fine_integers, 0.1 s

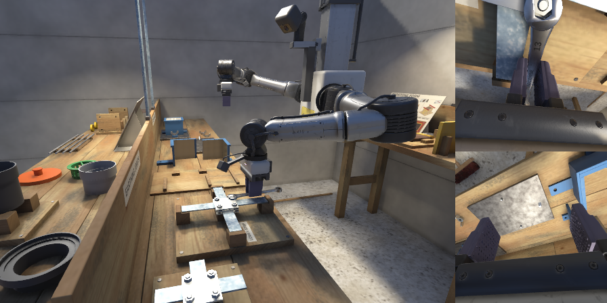R 483 -85 263, 0 0 -100, 0 100 0, 94. L 394 538 72, 0 -1 -100, 29 -96 1, 14. Base. Camera 462 1196 394, 1 -96 -29, -100 -1 0
48266,-8491,26308,-8,-31413,15,9400,39403,53789,7172,30980,4596,-30,1356,0,0,0

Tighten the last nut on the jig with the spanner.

48325,-8411,26340,-6,-31420,6,9400,39246,54871,7222,31339,2170,-24,0,-5,6,4
